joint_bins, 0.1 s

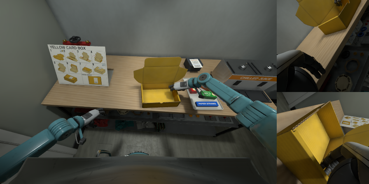R joints 48 35 -55 52 101 -47 -106, 573 -272 821, 41 -3 -91, 8 100 0, 31, tips 15 24 124, 21 70 125, 4 70 125. L joints -11 50 -26 117 24 -33 14, 345 236 818, 12 -7 -99, -86 49 -14, 64, tips 15 -7 124, 21 -87 125, 4 -86 125. Torso joints 384. Base. Head 0 54. Camera 117 0 1431, 58 0 -81, 0 -100 0

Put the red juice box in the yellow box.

131 137 127 145 123 125 143 83 128 128 128 128 128 128 128 128 128 128 128 128 128 128 128 128 170 128 128 128 128 128 128 128 128 128 128 128 128 128 128 128
